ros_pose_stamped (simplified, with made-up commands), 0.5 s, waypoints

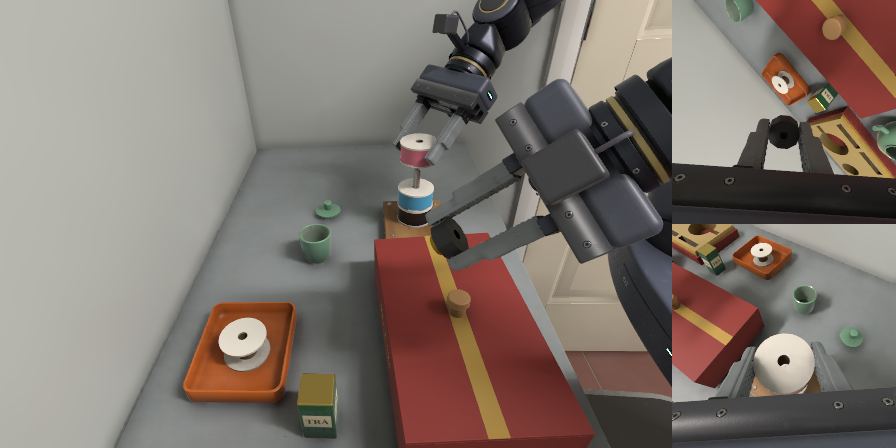R 488 -156 147, 54 52 -66, 69 -72 0, 55. L 475 139 210, 74 -11 -66, -42 69 -58, 30. Base. Camera 528 408 415, 13 -80 -58, -99 -11 -6
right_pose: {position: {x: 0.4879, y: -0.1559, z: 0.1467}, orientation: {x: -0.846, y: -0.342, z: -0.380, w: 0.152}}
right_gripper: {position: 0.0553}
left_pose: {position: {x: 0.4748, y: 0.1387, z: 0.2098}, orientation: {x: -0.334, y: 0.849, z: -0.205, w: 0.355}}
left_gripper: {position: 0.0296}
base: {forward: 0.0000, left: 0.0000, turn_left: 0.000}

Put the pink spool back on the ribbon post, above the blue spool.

right_pose: {position: {x: 0.4892, y: -0.1561, z: 0.1366}, orientation: {x: -0.849, y: -0.333, z: -0.383, w: 0.149}}
right_gripper: {position: 0.0522}
left_pose: {position: {x: 0.4750, y: 0.1388, z: 0.2097}, orientation: {x: -0.339, y: 0.850, z: -0.202, w: 0.350}}
left_gripper: {position: 0.0000}
base: {forward: -0.0001, left: 0.0000, turn_left: 0.000}
